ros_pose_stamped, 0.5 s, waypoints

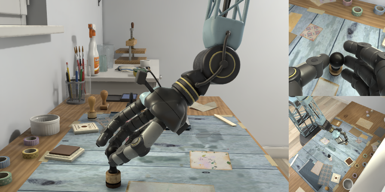R 786 -40 75, 74 24 -63, 30 -95 0, 23, tips 0 -25 176, 30 20 178, 0 22 179, -30 20 178. Camera 702 586 331, 4 -98 -21, -100 -4 1
pose: {position: {x: 0.7857, y: -0.0398, z: 0.0748}, orientation: {x: -0.891, y: -0.138, z: -0.427, w: 0.066}}
gripper: {position: 0.0233}
thumb: {thumb_x: 0.0000, thumb_y: -0.0249, thumb_z: 0.1762}
index: {index_x: 0.0303, index_y: 0.0200, index_z: 0.1780}
middle: {middle_x: 0.0000, middle_y: 0.0217, middle_z: 0.1785}
ring: {ring_x: -0.0303, ring_y: 0.0200, ring_z: 0.1780}

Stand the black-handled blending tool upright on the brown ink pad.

pose: {position: {x: 0.7980, y: -0.0526, z: 0.1139}, orientation: {x: -0.893, y: -0.126, z: -0.427, w: 0.061}}
gripper: {position: 0.0074}
thumb: {thumb_x: 0.0000, thumb_y: -0.0178, thumb_z: 0.1740}
index: {index_x: 0.0303, index_y: 0.0168, index_z: 0.1768}
middle: {middle_x: 0.0000, middle_y: 0.0157, middle_z: 0.1764}
ring: {ring_x: -0.0303, ring_y: 0.0168, ring_z: 0.1768}
